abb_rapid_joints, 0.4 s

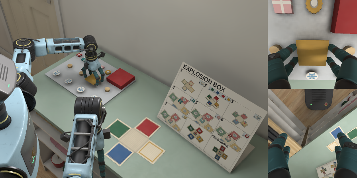R joints 127 40 -91 117 126 -98 -11, 333 -101 294, 0 0 -100, 0 100 0, 112, tips 19 -66 131, 19 66 131, -19 66 131, -19 -66 131. L joints 109 101 -116 91 -94 82 -58, 346 583 37, 0 0 -100, 65 -76 0, 70, tips 19 43 131, 19 -43 131, -19 -43 131, -19 43 131. Torso joints 632. Base. Camera 366 -683 1121, 11 72 -68, 99 -15 0
T_ROB_R: MoveAbsJ [127.4,40.4,-90.7,116.9,126.3,-97.6,-11.1], vmax, fine, tool0;
T_ROB_R: g_MoveTo 111.7;
T_ROB_R: Set_thumb [18.6,-65.8,131.2];
T_ROB_R: Set_index [18.6,65.7,131.2];
T_ROB_R: Set_middle [-18.6,65.7,131.2];
T_ROB_R: Set_ring [-18.6,-65.7,131.2];
T_ROB_L: MoveAbsJ [109.2,100.5,-116.4,91.4,-94.0,82.5,-57.7], vmax, fine, tool0;
T_ROB_L: g_MoveTo 69.8;
T_ROB_L: Set_thumb [18.6,42.7,131.0];
T_ROB_L: Set_index [18.6,-43.3,131.2];
T_ROB_L: Set_middle [-18.6,-43.1,131.2];
T_ROB_L: Set_ring [-18.6,43.0,131.4];
Set_torso [632.5];
Set_base [0.0,0.0,0.0];

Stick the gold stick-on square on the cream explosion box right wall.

T_ROB_R: MoveAbsJ [127.3,40.4,-90.8,116.8,126.2,-97.6,-11.2], vmax, fine, tool0;
T_ROB_L: MoveAbsJ [109.0,96.4,-111.8,100.2,-92.9,87.6,-45.4], vmax, fine, tool0;
T_ROB_L: g_MoveTo 67.7;
T_ROB_L: Set_thumb [18.6,41.4,131.1];
T_ROB_L: Set_index [18.6,-41.7,131.2];
T_ROB_L: Set_middle [-18.6,-41.4,131.2];
T_ROB_L: Set_ring [-18.6,41.4,131.4];
